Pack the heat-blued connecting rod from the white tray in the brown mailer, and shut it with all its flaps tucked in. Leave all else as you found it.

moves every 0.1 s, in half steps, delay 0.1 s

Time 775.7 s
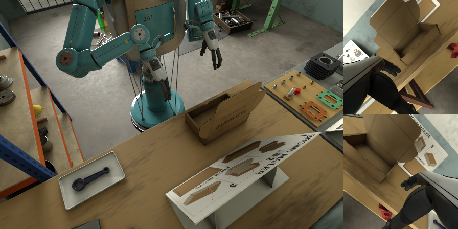C553 R485644392500600500549500413096t515488623i521606624m504606625e403615399 L541648443500600500451500587096t515512623i521394624m504394625e530652513

hold
B504497500
B514488499
B525478498
B534470498
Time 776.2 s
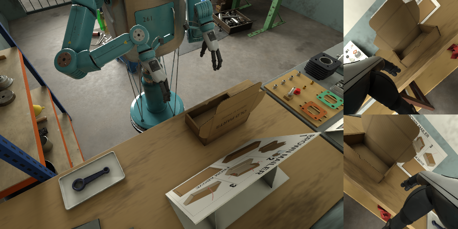C553 R484644388500600500549500413096t515488623i521606624m504606625e402615396 L540648439500600500451500587096t515512623i521394624m504394625e529652510

B538467498
B536469498
B528475499
B516486499
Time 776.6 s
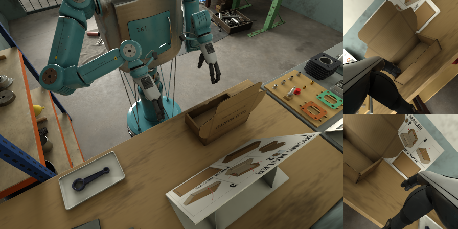C553 R479644366500600500548500412096t515488623i521606624m504606625e397615376 L535648417500600500452500588096t515512623i521394624m504394625e525652489

hold
hold
hold
hold
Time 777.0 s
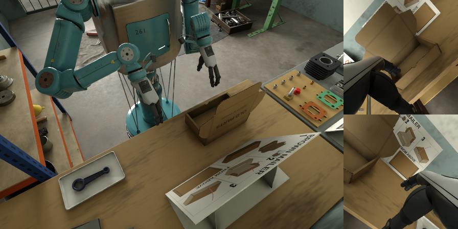C553 R478644364500600500548500412096t515488623i521606624m504606625e396615371 L535648414500600500452500588096t515512623i521394624m504394625e524652484

hold
hold
R490502490t500502501i500498501m500498500
R476506476t500507501i500493501m500492500
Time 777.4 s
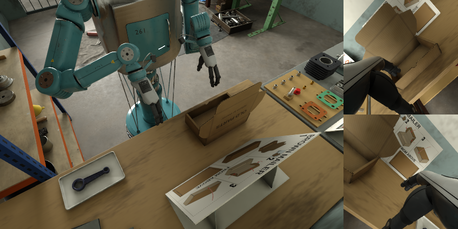C553 R478644363500600500548500412096t515488623i521606624m504606625e396615371 L535648414500600500452500588096t515512623i521394624m504394625e524652484

R455510457t500511501i500489501m500488500
R439514441t500512500i500487500m500488500
R429516431500498500500t500512500i500489500m500488500
R425518427t500512500i500489500m500488500
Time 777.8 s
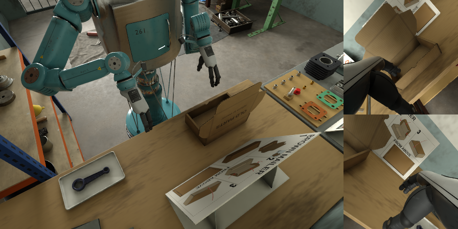C553 R468646353500600500548500413076t515501624i521591625m504593625e385612373 L535648414500600500452500588096t515512623i521394624m504394625e524652484

R423518425t500514500i500488500m500488500
R423518425t500504500i500499500m500499500
R421518427t500512499i500494499m500497499
R421520429500498500500t500502500i500496500m500495500e452460521
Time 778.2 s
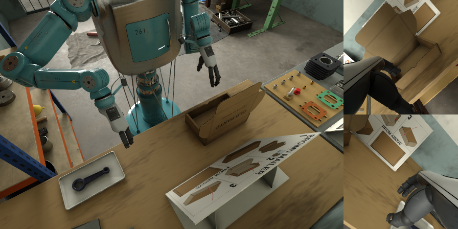C553 R452650338500600500549500413055t515513624i521582626m504583625e370604378 L535648414500600500452500588096t515512623i521394624m504394625e524652484

R421522429t500502500m500495500e458462519
R421522429t500502500i500498500m500499500
R421522429t501512498i500492499m500498499
R423524431498498500500t500499500i500501500m500499500
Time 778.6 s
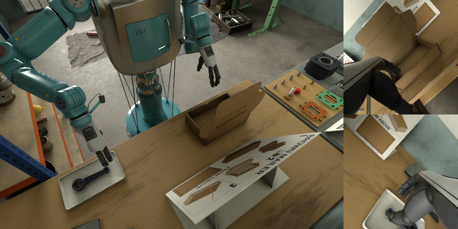C553 R435655323500600501550501413044t515518624i521576625m504579625e362597381 L535648414500600500452500588096t515512623i521394624m504394625e524652484

R429530435i500502500
R437534441500496500500
R455532457500496500500
R474526472498496500500
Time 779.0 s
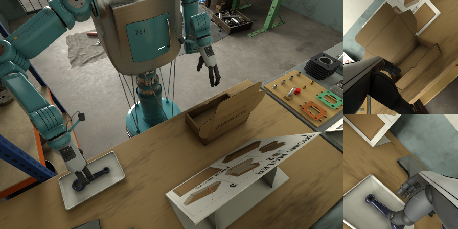C553 R421661310500600501552501415045t515517624i521577625m504578625e360597382 L535648414500600500452500588096t515512623i521394624m504394625e524652484

R490516488
hold
hold
hold
hold
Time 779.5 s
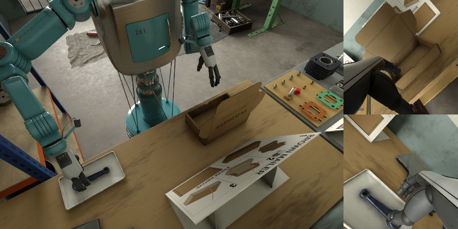C553 R419664307500600500553500415046t515516624i521577625m504578625e361598382 L535648414500600500452500588096t515512623i521394624m504394625e524652484

R500518506t500503500i500498500m500498500
R502536510t500505500i500496500m500495500
R504550512500502500500t500505500i500496500
R504552510t500504500i500496500m500495500
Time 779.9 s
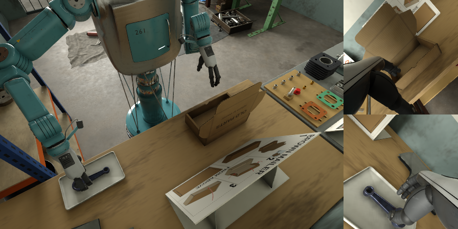C553 R419669309500600500553500415040t515520624i521574625m504574625e362599382 L535648414500600500452500588096t515512623i521394624m504394625e524652484

R502542506500502500500t500504500i500496500m500495500
R500524502i500496500m500495500
R500510500t500504500i500496500m500495500
R500504500t500504500i500496500m500495500
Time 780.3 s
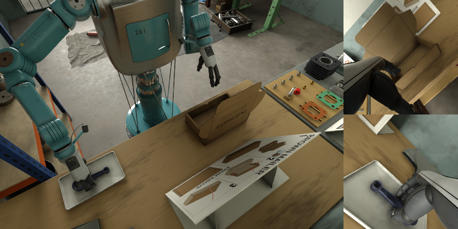C553 R419676310500600500552500415030t515523624i521569625m504568625e363603383 L535648414500600500452500588096t515512623i521394624m504394625e524652484

Ri500496500m500495500
Rt500505500i500496500m500495500
Rt500505500i500496500m500495500
Rt500506500i500496500m500501500
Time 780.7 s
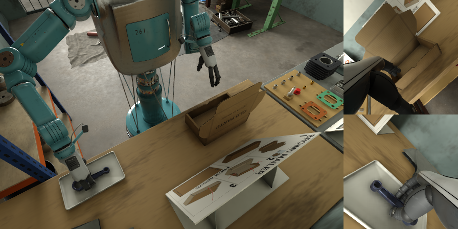C553 R419676310500600500552500415023t515526625i521564625m504563625e363603382 L535648414500600500452500588096t515512623i521394624m504394625e524652484

Rt500506500i500496500m500502500
Rt500507500i500496500
Rt500502499i500496500
Rt500508498i500497499m500497499
Rt502519494i499491496m500494498
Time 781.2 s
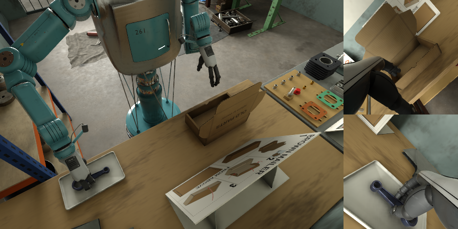C553 R419676310500600500552500415019t515528625i521560626m504564625e363603382 L535648414500600500452500588096t515512623i521394624m504394625e524652484

R502496500t503529489i499485493m500491496 L508498498t500495501i500505501m500506500e512498500
R502482502t503530489i499483493m500492497 L522496494498500502500t500489501i500511501m500511500e534496499
R510458506t503528489i499482493m500491497 L544494487496500504500t500489501i500512501m500512500e562490501
R522432518500498500500 L570490483494498506500t500488500i500511500m500512500e592480505
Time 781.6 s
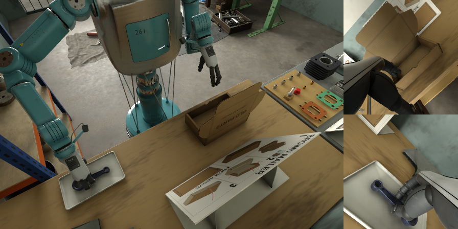C553 R419675310500600500552500415014t515532624i521560625m504561625e363602383 L537647413500600500452500588091t515506624i521401626m504400625e527652484

R538424529500496500500m501491496 L590486477492498508500t500493501i500503500m500502500e592474505
R559434541500496500500 L600486474492498510500t500499500m500501500e570476499
R573454547500496500500 L602484474492500510500t500497500i500501500m500501500e548480491
R587470549 L604484474492500508500t500487500i500509500m500506500
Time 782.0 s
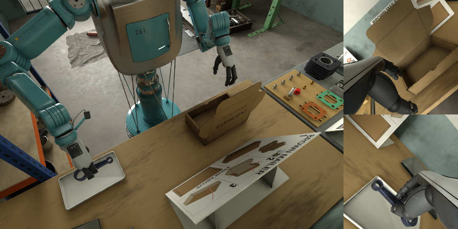C553 R429660317500600499554500416014t515532624i520560625m504561625e361598382 L556645408493600495451501587073t515497625i521409626m504408625e546646483

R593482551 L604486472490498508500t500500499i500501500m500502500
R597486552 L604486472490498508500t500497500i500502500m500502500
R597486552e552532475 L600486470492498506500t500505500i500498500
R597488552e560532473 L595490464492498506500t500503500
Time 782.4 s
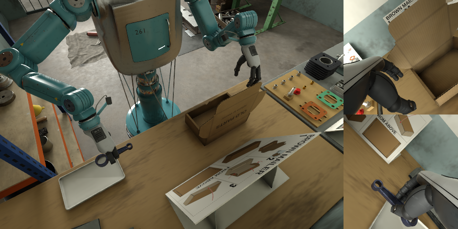C553 R446656326500600500555500416014t515532624i520560625m504561625e367603379 L575642403487599490450503587065t515492624i521413626m504412625e553643480

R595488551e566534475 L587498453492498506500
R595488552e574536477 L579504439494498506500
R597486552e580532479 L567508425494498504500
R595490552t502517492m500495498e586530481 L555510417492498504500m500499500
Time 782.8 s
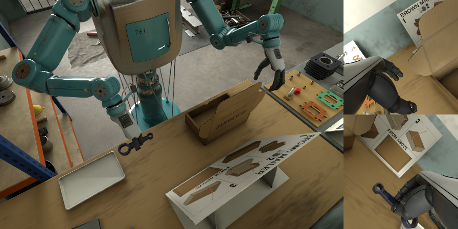C553 R466654337500600500554500416000t516543621i520552623m505557623e381610374 L593641393482597485449504586067t515494625i521412626m504412625e561636472

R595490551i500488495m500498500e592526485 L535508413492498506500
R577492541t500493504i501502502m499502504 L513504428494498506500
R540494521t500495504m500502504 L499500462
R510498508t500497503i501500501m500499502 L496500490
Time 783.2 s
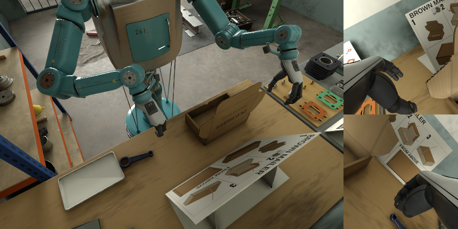C553 R485651347499600500555500416000t515544621i520554624m504554623e399615371 L601642376477595480448505585068t515495624i521412626m504411625e563627460

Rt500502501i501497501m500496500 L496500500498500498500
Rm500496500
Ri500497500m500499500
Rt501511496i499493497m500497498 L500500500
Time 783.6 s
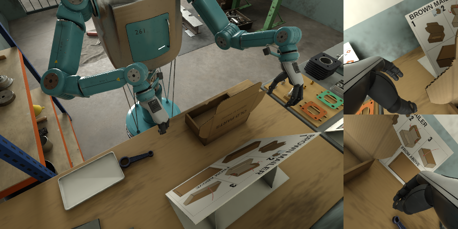C553 R486651348500600500555500416000t515541624i521553626m504552625e400616371 L601642375477595479448506585068t515495624i521412626m504411625e563628460

R492504494500502500500t501506497i499498498m500501499
R482510488500504500500t501492500i500509500m500511501
R464520475500508500500t501480501i500519500m500517502
R445528463500512500500m500518501
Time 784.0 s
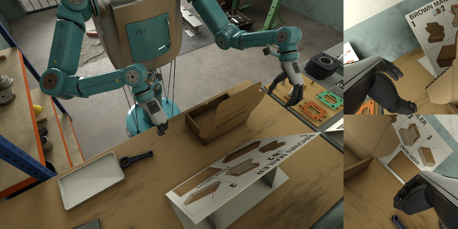C553 R484652347500600500553500415000t515542623i521554625m504554625e399616371 L601642375477595479448506585068t515495624i521412626m504411625e563628460

R433536453500516500500t499484500i500513500m500513500
R429538449500518500500
R429538451500518500500
R431538453500516500500t500498500
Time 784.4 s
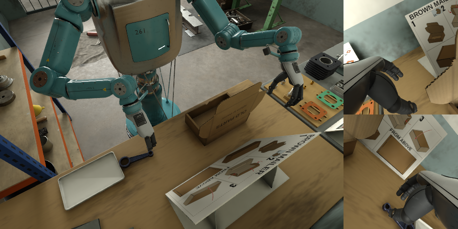C553 R472659338500600500544500410037t515521624i521573625m504573626e389616374 L601642375477595479448506585068t515495624i521412626m504411625e563628460

R445530463500512498500e464490511
R462520473500510498500
R480510486
R492504494
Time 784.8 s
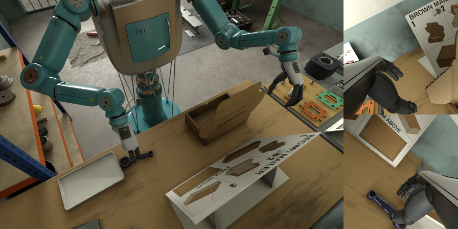C553 R460665330500600500535500407040t515519624i521574625m504574626e381614376 L601642375477595479448506585068t515495624i521412626m504411625e563627460

hold
hold
R500518502t500501500i500499500m500498500
R502534502t500505500i500495500m500494500
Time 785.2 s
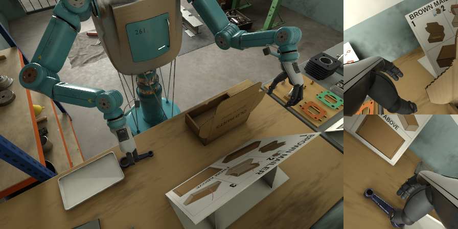C553 R459666329500600500535500406040t515519624i521574625m504574626e381614376 L601642375477595479448506585068t515495624i521412626m504411625e563628460

R502546500
R500546500t500505500i500495500m500494500
R500536502t500504500i500495500m500494500
R500522500t500504500i500495500m500494500
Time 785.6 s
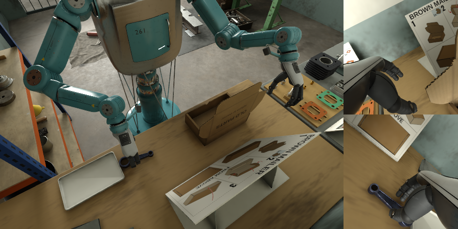C553 R459674329500600500535500406029t515524624i521569625m504568626e382617378 L601642375477595479448506585068t515495624i521412626m504411625e563628460

Rt500504500i500495500m500494500
Rt500504500i500495500m500494499
Rt500504500i500495500m500499500
Rt500499500i500495500
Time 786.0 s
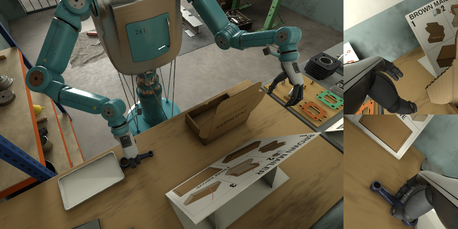C553 R459677329501600500535500406019t515528624i521563625m504561626e382618378 L601642375477595479448506585068t515495624i521412626m504411625e563627460

Rt500499500i500494500
Rt501511497i500494498m500495498
Rt502523493i499488495m500492497
Rt503531488i499484492m500490495
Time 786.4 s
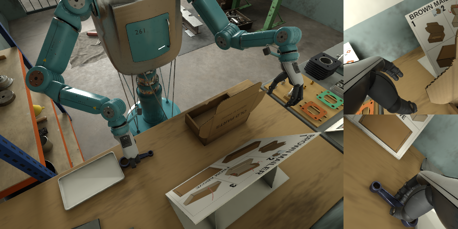C553 R459677329501600500535500406017t515528624i521559626m504561626e382618378 L601642375477595479448506585068t515495624i521412626m504411625e563628460

R500502500t503529489
Ri499483492m501490495
Rm501490496
R500494500 L500502496
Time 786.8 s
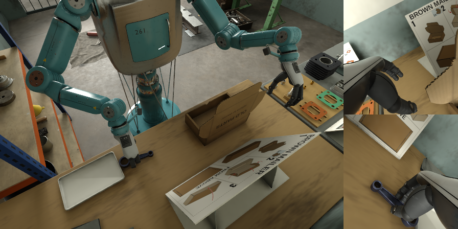C553 R459677329500600500535500406014t515530624i521559625m504560625e382618379 L601642375477595479448506585068t515495624i521412626m504411625e563628460

R502480500 L500502488
R512454504500502500500 L500502476498500502500
R526430510 L497500466496500504500
R546420517500504500500e532484475 L495500466496500504500
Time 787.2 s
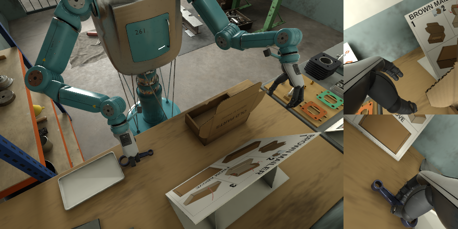C553 R460673330500600500534500406014t515530624i520559625m504560625e382617378 L601642372477595479448506585068t515495624i521412626m504411625e562626458

R562426527 L496496472496500504500
R577444537500500500500 L496496482
R589462543500496500500
R595476547500492500500
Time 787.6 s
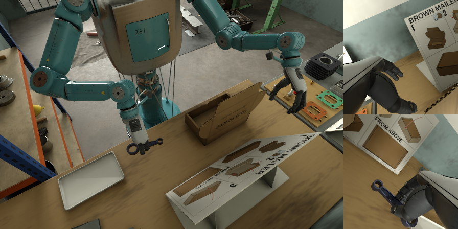C553 R472658335500600500533500406014t515530624i520559625m504560625e392616373 L600642367474594477448507585068t515495624i521412626m504411625e562624454

R597482550500492500500
R597482550500492500500e592504495
R599482550500492500500e594498499
R599482548500492500500e594496505
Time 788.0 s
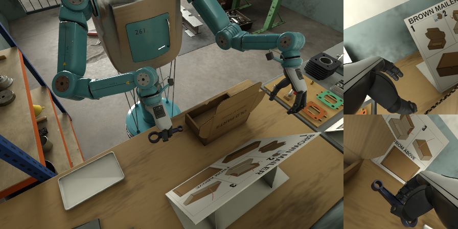C553 R492654345500600500538500407014t515530624i520559625m504560625e410619372 L600642366474594477448507585068t515495624i521412626m504411625e562624454

R599484550500492500500e594496511
R597486550500490500500e592494515
R597488550500488500500t502528489i500483493e588490521
R595498551498484500500e582490527
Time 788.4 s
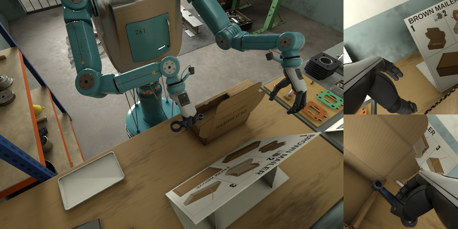C553 R513651356500600501543501410014t515530624i520559625m504560625e430618374 L600642366474594477448507585068t515495624i521412626m504411625e562624454

R595510552498478498500e574492531
R591520553500474498500e567494533
R587524551500474498500e562482527
R573522543500476498500e552470515
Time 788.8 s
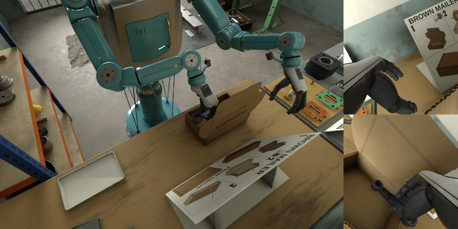C553 R533653367500600500556500417014t515530624i520559625m504560625e446616380 L600642366474594477448507585068t515495624i521412626m504411625e562624454

R552514529500482498500e536468507
R530508516e522478502
R512502506500496498500
hold
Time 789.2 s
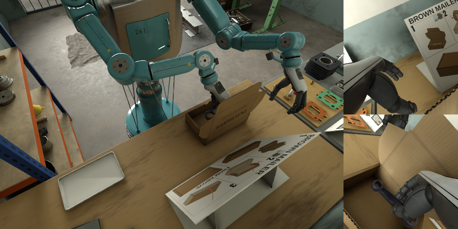C553 R544656373500600500566500425014t515530624i520559625m504560625e455610382 L600642366474594477448507585068t515495624i521412626m504411625e562624454

hold
hold
R500520500e500498500 L498502502
R500542498e502496500 L496504502
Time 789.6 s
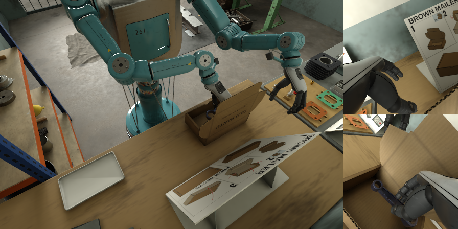C553 R545656373500600500567499425014t515530624i520559625m504560625e455610382 L600642366474594477448507585068t515495624i521412626m504411625e562624454

R500564498e504498502 L494506504
R500574498e506508510 L492508506498498498500
R500566498e506516514 L492508506
R500546498 L494506504
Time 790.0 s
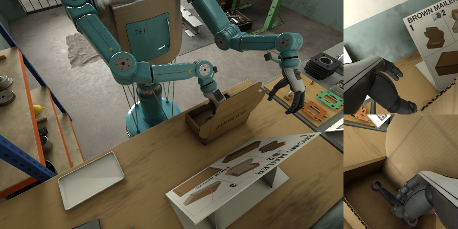C553 R545668373500600500567500425014t515530624i520559625m504560625e456610383 L599643367475594476448508585068t515495624i521412626m504411625e561626455

R500530500
R500524500
R500518500
R498514500
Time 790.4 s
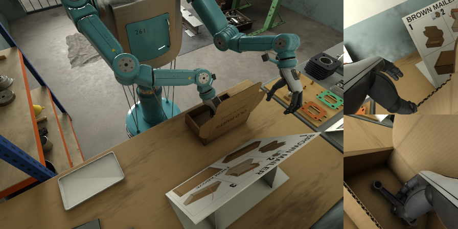C553 R545676373500600500567499425014t515530624i520559625m504560625e456613386 L598644368475594475447508585068t515495624i521412626m504411625e560627456

R498516500
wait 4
L502502498
hold
hold
L502500498
hold
hold
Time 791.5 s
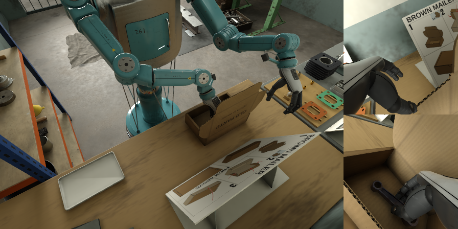C553 R545676373501600500567499426014t515530624i520559625m504560625e456613386 L598643368475594475447508585068t515495624i521412626m504411625e560627455

R498514500 L494502504496500500500t500495500i500504500m500505500
L484500512492500498500
L470500522488502498500i500504500m500505500
L462498531484502500500t500496500i500504500m500505500
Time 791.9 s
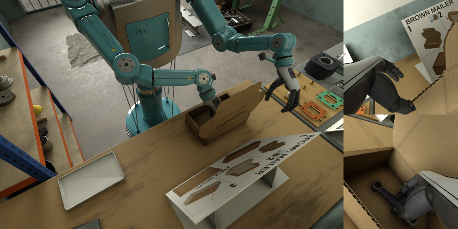C553 R545676373500600500567500425014t515530624i520559625m504560625e456613386 L596643369476593472448512584060t515491625i521416626m504416625e559629458

L455500533482502506500t500496500i500504500m500505500
L450502531484504514500t502496500i500504500m500505500
L446502521490504518500t503496500i500505500m500505500
L446498511494504520500t504496500i500505500m500505500
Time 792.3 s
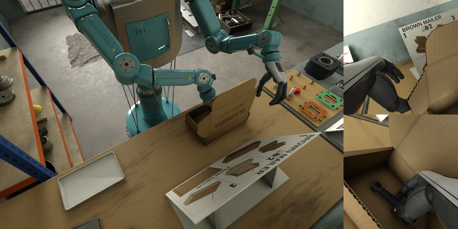C553 R545676373500600500567500426014t514530624i520559625m504560625e456613386 L586643376471588462449519584049t511485624i521420626m504422625e553638466

L454494501498502520500t504496500i500506500m500505500e488510506
L462494493500502518500t503497501i500506500m500505500e504500506
L470494484502502514500t503497501i500506500m500505500e506494496
L476496480504500512500t503497501i500506500m500505500
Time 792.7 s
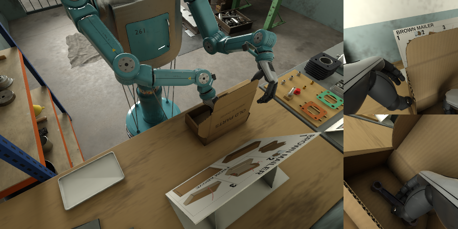C553 R545676373500600500567500425014t514530624i520559625m504560625e456613386 L577641376459583461448514584037t512480624i521428626m504428625e551641469

L482498480t503495500i500506500m500505500
L486500482t503494500i500507500m500505500
L490502486500500502500t503494500i500507500m500505500
L492502488t503495500i500507500m500505500e508498502
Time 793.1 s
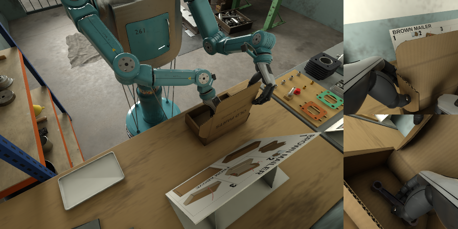C553 R545676373501600500567499426014t514530624i520559625m504560625e456613386 L573641373456582463448510585024t512474624i521436626m504434625e550640466

L494502490t503500500i500502500m500505500e514496508
L496502490i500501499m500505500e512496506
L496502490m500505500
Rm501489495 L498502492m500506500
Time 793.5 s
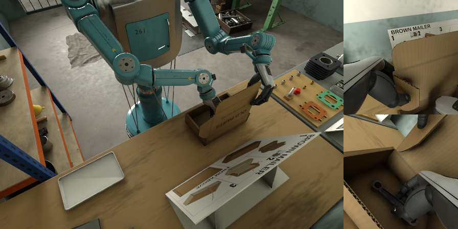C553 R545676373500600500567499425014t514531624i520559625m504560625e456613386 L572641372456581463448510585019t512474624i521439626m504440626e552639467

L498504492t504488497i500507498m500502498
Lt505477493i499514495m500504496
L500504494t505470489i499518493m500507495
Lt503477492m500507497
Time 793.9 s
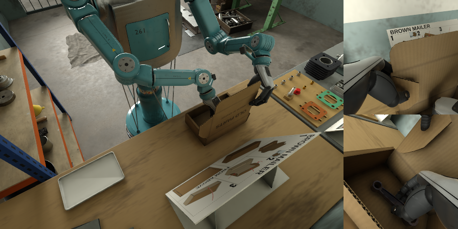C553 R545676373501600500567500425014t514530624i520559625m504560625e456613386 L571641370455581463448510585005t514464622i521445624m504444623e552639466

Lt501490497i500509496m500504499
L502502498t500492498i499509497
Lt500490497i499510497m500505499
L500504498t500488496
Lt500487496i500511496
Lt500484494i499512495m501505498
Lt501481493i499514494m501506498
Lt501479491i499516493m501507497
hold
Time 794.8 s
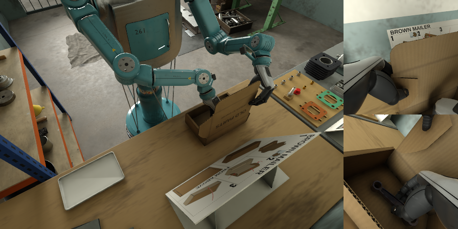C553 R545676373501600500567499425014t514531624i520559625m504560625e456613386 L572641370456581462447510584001t514463623i520447624m504447624e552639466

L500502498t501478491i498516492m500508496
hold
hold
hold
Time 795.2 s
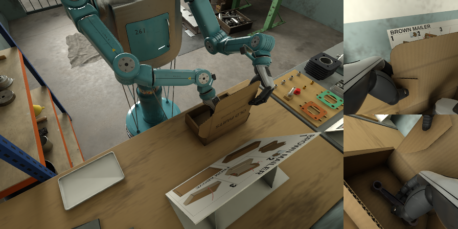C553 R545676373501600500567499425014t514531624i520559625m504560625e456613386 L572641370456581462447510584000t514463623i519448624m504448624e552639466

hold
L502502498
Lt501478491i501517492m501507497
hold
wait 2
